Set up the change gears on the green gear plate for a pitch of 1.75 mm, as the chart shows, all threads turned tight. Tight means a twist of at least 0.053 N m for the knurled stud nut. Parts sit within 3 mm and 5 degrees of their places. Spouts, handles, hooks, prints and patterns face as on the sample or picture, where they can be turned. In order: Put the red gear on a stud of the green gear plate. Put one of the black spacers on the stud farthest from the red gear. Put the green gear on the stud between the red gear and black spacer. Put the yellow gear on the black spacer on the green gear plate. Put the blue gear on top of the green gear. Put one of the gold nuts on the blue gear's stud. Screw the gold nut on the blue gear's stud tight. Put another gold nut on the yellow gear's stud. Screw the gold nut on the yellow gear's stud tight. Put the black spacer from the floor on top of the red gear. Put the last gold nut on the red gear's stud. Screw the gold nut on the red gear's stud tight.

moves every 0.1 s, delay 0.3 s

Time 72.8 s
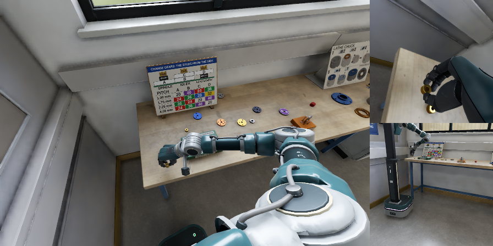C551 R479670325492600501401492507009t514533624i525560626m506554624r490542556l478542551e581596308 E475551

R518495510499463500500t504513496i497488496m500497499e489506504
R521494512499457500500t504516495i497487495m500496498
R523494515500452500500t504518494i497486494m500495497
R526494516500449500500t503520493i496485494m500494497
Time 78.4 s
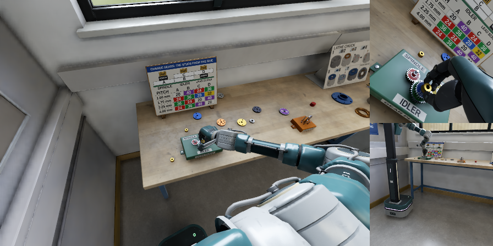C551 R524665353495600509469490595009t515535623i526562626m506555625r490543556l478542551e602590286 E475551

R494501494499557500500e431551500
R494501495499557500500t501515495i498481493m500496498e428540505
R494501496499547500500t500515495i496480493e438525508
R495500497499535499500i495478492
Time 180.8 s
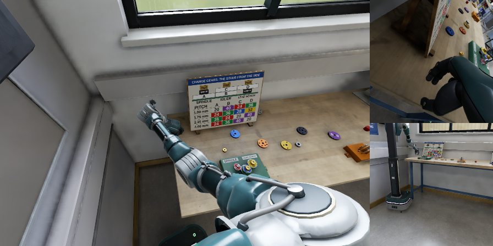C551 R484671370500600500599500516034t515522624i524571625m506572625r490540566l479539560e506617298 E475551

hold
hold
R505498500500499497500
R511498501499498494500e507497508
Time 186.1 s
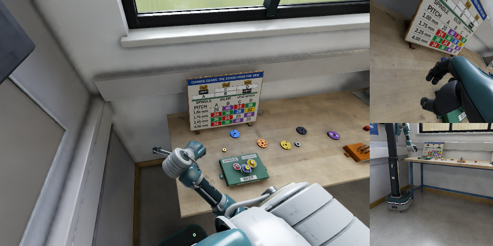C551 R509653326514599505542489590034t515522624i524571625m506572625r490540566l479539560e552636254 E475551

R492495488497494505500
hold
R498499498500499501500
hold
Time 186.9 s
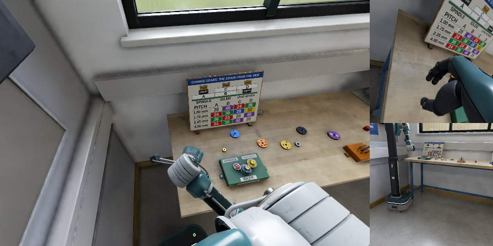C551 R503649317500600500527500596034t515522624i524571625m506572625r490540566l479539560e557635248 E475551

R499501499
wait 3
B500499499
B499497496
B499493492
B498489487
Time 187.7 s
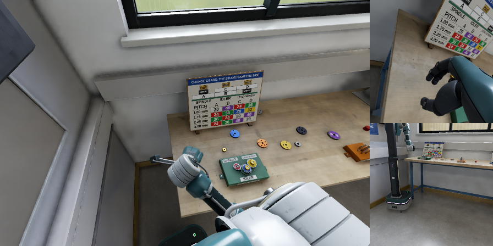C551 R503650317500600500527500596034t515522624i524571625m506572625r490540566l479539560e557635248 E475551

B498485482
B497482477
B497478473
B496475469
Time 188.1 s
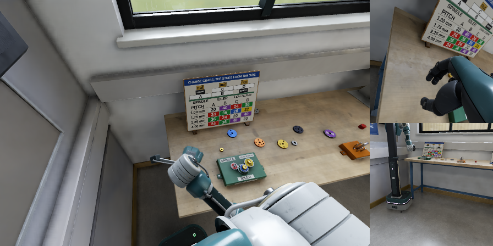C551 R503650317500600500528500596034t515522624i524571625m506572625r490540566l479539560e558635248 E475551

B495472465
B494469461
B493466458
B493463454
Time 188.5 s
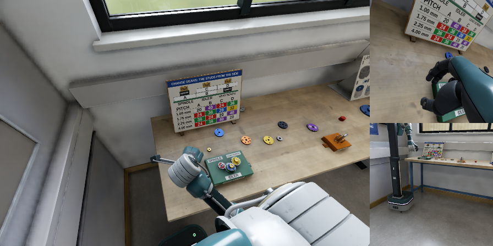C551 R503650317500600500528500596034t515522624i524571625m506572625r490540566l479539560e558635248 E475551

B492460450
B492457447
B491455444
B491453441
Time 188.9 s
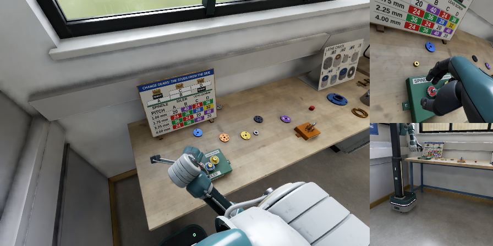C551 R503650317500600500528500596034t515522624i524571625m506572625r490540566l479539560e557635248 E475551

B490451438
B489449436
B489447434
B489446432
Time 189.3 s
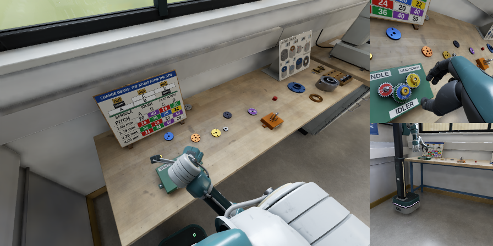C551 R503650317500600500528500596034t515522624i524571625m506572625r490540566l479539560e557634247 E475551

B488444430
B488443429
B488443428
B487441429
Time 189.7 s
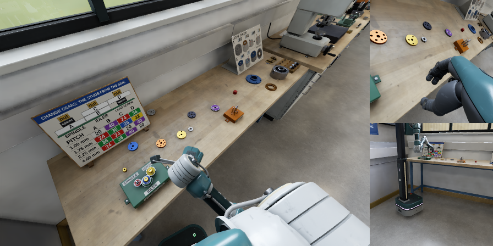C551 R503650317500600500528500596034t515522624i524571625m506572625r490540566l479539560e557635248 E475551

B485437434
B484438431
B484442427
B486444424
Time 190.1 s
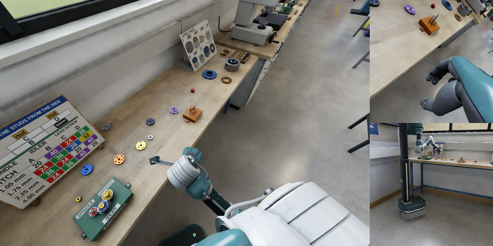C552 R502650313500600499528501596034t515522624i524571625m506572625r490540566l479539560e556634239 E475551

B489445425
B491445427
B491446429
R500499496500500500500 B490447430
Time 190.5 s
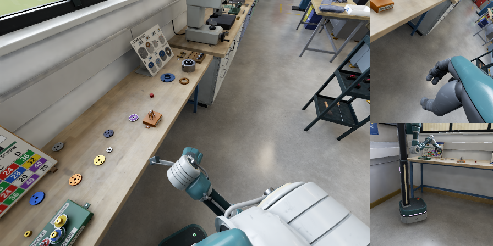C551 R502649317500600501527499596034t515522624i524571625m506572625r490540566l479539560e556635249 E475551

B489448432
B489449435
B490450438
B490452441
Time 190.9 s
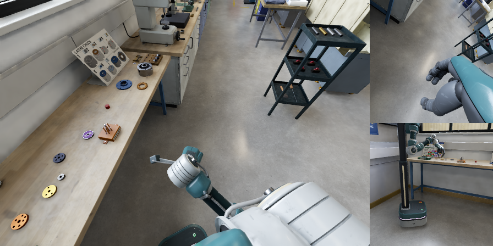C551 R503650317500600500528500596034t515522624i524571625m506572625r490540566l479539560e557635247 E475551

B491455443
B492457446
R499499498 B492460449
B493462453
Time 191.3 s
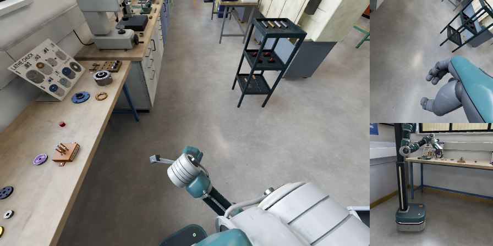C551 R502650317500600500528500596034t515522624i524571625m506572625r490540566l479539560e557635248 E475551

B493465457
B494468461
B495471464
B496475468
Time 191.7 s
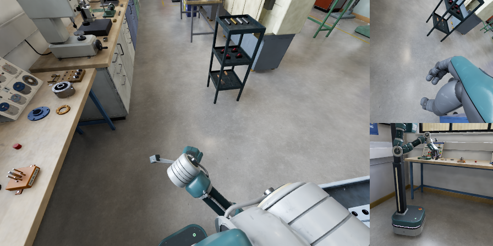C551 R502650317500600500528500596034t515522624i524571625m506572625r490540566l479539560e556635248 E475551

B496478472
B497482477
B498485481
B498489486
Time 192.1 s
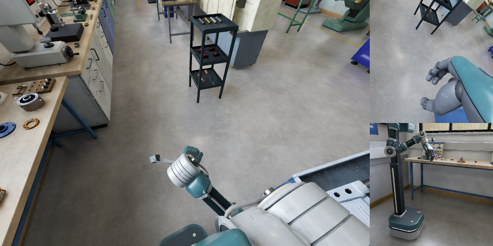C551 R502650317500600500528500596034t515522624i524571625m506572625r490540566l479539560e556635248 E475551

B499492491
B500496495
hold
hold
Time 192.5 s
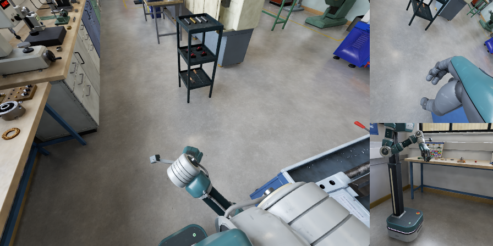C551 R502650317500600500528500596034t515522624i524571625m506572625r490540566l479539560e556635248 E475551

hold
hold
hold
E506500
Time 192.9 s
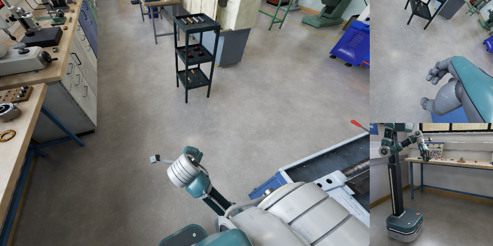C551 R502650317500600500528500596034t515522624i524571625m506572625r490540566l479539560e557635248 E475551

E523499
E550498
E582497
E611496
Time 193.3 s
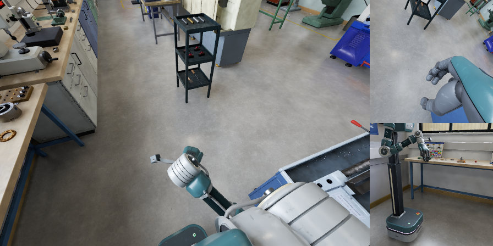C551 R503650317500600500528500596034t515522624i524571625m506572625r490540566l479539560e557635248 E476551

E636496
E653495
E664495
E666494
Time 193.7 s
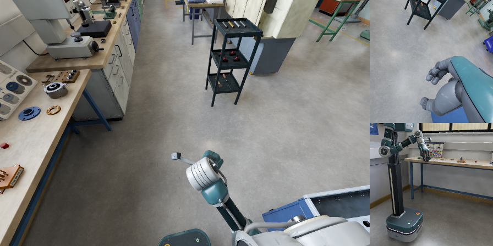C550 R527650312500600500554500584034t515522624i524571625m506572625r490540566l479539560e559635231 E492551

E660495
E645495
E624496
E596497
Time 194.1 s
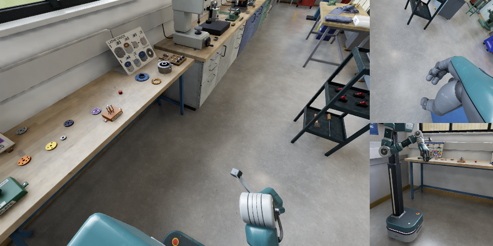C549 R570650278500600500595500532034t515522624i524571625m506572625r490540566l479539560e545635194 E531549

E564498
hold
hold
hold
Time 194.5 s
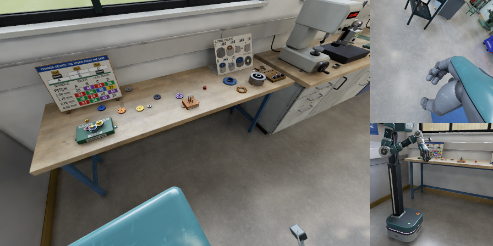C548 R584651232500600500597500476034t515522624i524571625m506572625r490540566l479539560e517636175 E563548

hold
hold
hold
hold
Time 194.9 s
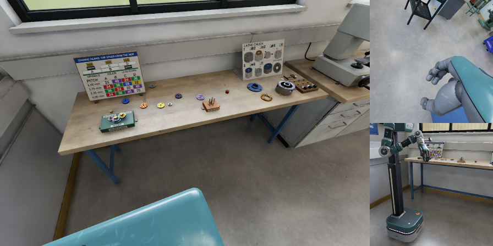C548 R583651222500600500594500465034t515522624i524571625m506572625r490540566l479539560e510636174 E570548

B500500501
B500500505
B500500511
B500500518
B500500523
B500500529
B500500534
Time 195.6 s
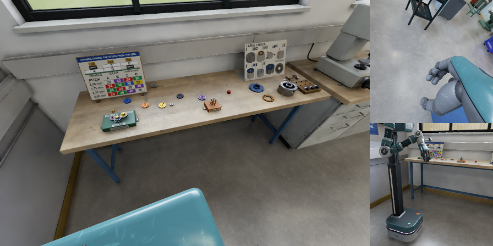C548 R583651222500600500594500465034t515522624i524571625m506572625r490540566l479539560e510636174 E570548

B500500540
B500500545
B500500550
B500500554
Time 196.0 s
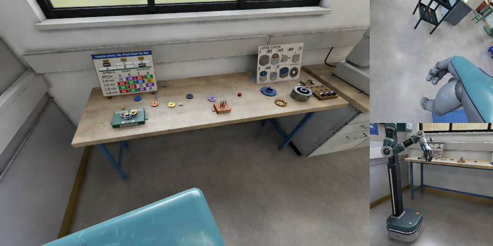C548 R583651222500600500594500465034t515522624i524571625m506572625r490540566l479539560e510636174 E570548

B500500559
B500500563
B500500567
B500500571
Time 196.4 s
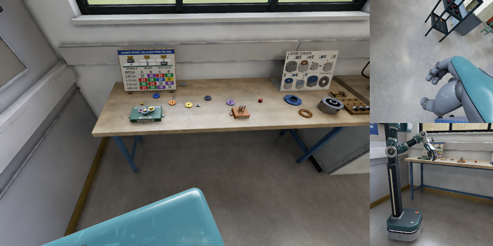C548 R583651222500600500594500465034t515522624i524571625m506572625r490540566l479539560e510636174 E570548

B500500575
B500500577
B500500579
B500500582
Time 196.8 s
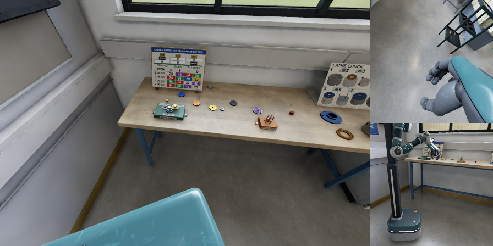C548 R583651222500600500594500465034t515522624i524571625m506572625r490540566l479539560e510636174 E570548

B500500584
B500500586
B500500587
B500500587
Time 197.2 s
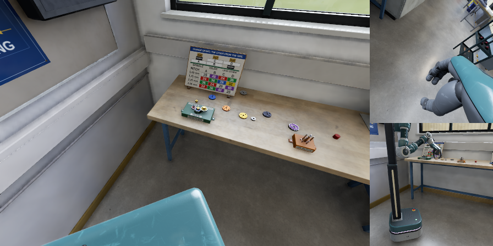C548 R583651222500600500594500465034t515522624i524571625m506572625r490540566l479539560e510636174 E570548

B500500587
B500500587
B500500587
B500500586
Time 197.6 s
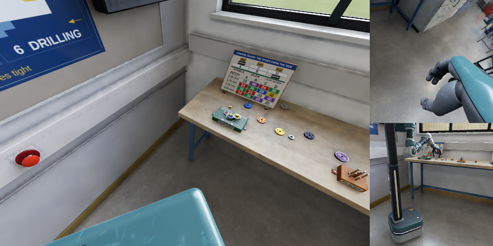C548 R583651222500600500594500465034t515522624i524571625m506572625r490540566l479539560e510636174 E570548

B500500585
B500500584
B500500581
B500500579
